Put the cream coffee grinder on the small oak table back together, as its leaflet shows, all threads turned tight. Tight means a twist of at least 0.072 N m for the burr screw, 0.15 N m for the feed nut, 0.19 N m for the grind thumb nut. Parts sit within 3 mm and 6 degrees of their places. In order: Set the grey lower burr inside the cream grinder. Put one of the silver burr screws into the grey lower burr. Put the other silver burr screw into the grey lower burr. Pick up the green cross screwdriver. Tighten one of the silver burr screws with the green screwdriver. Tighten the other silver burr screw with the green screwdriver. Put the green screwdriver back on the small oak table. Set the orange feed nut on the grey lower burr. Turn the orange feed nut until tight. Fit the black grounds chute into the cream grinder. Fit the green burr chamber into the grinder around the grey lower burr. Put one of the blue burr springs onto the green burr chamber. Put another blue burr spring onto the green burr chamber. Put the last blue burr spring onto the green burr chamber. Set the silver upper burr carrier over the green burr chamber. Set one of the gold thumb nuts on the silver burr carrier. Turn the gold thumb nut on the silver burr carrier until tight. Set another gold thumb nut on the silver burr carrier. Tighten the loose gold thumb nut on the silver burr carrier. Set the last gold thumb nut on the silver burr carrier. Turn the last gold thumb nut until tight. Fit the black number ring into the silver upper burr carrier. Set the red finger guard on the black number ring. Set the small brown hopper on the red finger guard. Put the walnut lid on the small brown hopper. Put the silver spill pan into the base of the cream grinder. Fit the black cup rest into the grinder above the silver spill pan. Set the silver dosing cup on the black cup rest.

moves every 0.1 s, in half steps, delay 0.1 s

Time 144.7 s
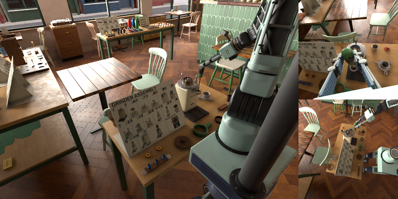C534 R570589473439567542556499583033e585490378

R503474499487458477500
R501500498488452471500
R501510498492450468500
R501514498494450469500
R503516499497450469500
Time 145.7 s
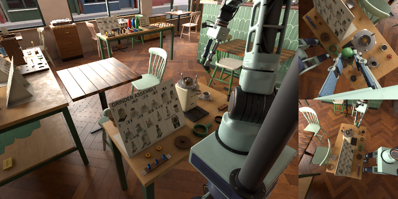C534 R571586473476597493472500596033e582495393

R482514517515454472500
R468512530515460476500
R445506548509476487500
R425502564505492496500
R415502573
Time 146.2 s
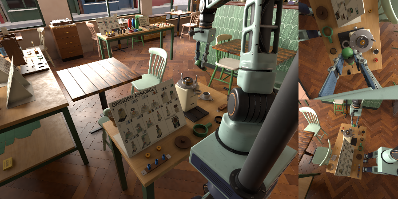C534 R563590479500600500438500579032e576496396

R414504572
R416510568503500499500
R416520564504500497500
R420542555508500493500
R427562542513500489500
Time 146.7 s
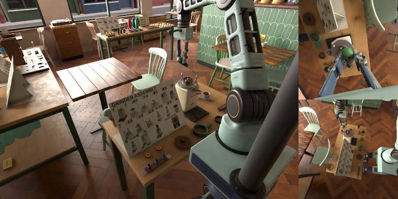C534 R540592498502600500438501578032e566509416

R437580528515500485500
R451592515516500483500
R461600504517500482500
R467602498518500480500
R469602495518500480500
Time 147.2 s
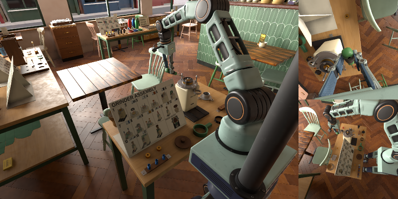C534 R524615505516598512438500579033e551519422

R469602495517500482500
R469604495515500481500
R469604495516498479500
R469604495518498480500
R469602495517500482500
